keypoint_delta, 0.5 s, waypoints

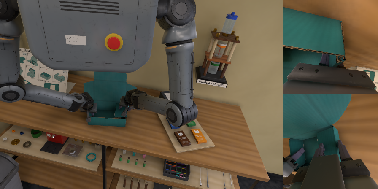R -33 750 917, -23 83 52, 97 25 2, 47. L -245 810 912, -2 86 50, -100 0 -4, 14. Base. Camera 836, 6 57 82, 99 -10 0

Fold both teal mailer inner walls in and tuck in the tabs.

R473527499548523501552490501 L500504499504498502495498501 B500500500
